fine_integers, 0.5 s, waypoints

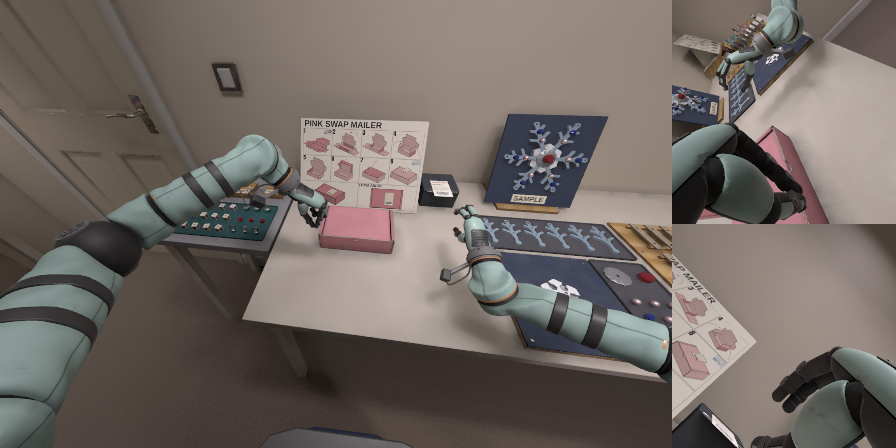R 628 -258 128, 86 1 -50, 50 0 86, 32, tips 12 17 104, 18 62 105, 4 62 105. L 569 108 147, 0 0 -100, -8 100 0, 0, tips 12 -34 104, 15 -43 105, 6 -37 58. Base. Camera 177 9 541, 71 8 -70, 10 -99 -2
62757,-25839,12757,15819,15932,9188,3232,1243,1679,10430,1798,6163,10526,364,6177,10514,56878,10843,14713,1333,-31379,-23,0,1226,-3374,10419,1463,-4272,10538,555,-3662,5776,0,0,0

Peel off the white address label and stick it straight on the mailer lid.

62862,-25849,12655,15820,15934,9188,3235,1252,1679,10421,1831,6153,10517,360,6222,10470,56976,10836,14619,1335,-31365,-25,0,1327,-3675,10319,1484,-3906,10417,553,-3663,5765,6575,239,-193
